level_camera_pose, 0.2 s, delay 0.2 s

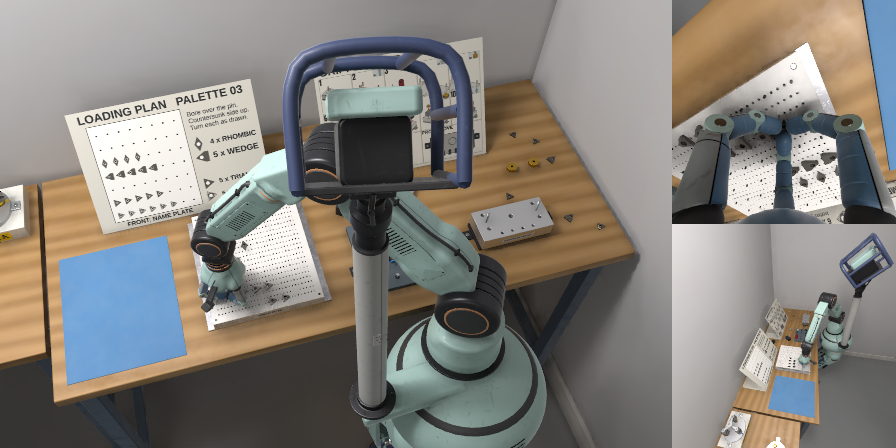R -246 1380 738, -1 100 0, -72 0 69, 7, tips 0 -12 132, 10 6 132, -10 6 132. Base. Camera 1409, 0 83 56, 100 1 0
R438845434499600500428500569007t500500500i500500500m500500500 B500500500

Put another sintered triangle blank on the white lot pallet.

R438846434499600500428500570012t500497500i503502500m497502500
